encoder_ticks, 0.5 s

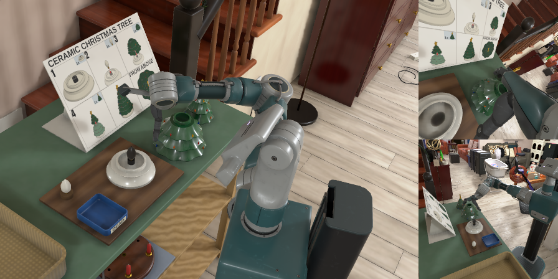R joints -40 93 54 123 63 -113 102, 392 -438 142, -1 1 -100, 22 -98 -1, 96, tips 15 -36 107, 21 130 107, 4 131 108, -12 131 104, -31 125 83. Torso joints 562. Camera 84 654 1075, 10 -75 -65, -97 -23 11
1587,3103,2666,3446,2769,768,3212,96,15,-36,107,21,130,107,4,131,108,-12,131,104,-31,125,83,562

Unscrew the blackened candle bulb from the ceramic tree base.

1593,3502,2473,3206,3229,785,3853,96,15,-36,107,21,130,107,4,131,108,-13,131,104,-31,125,82,562
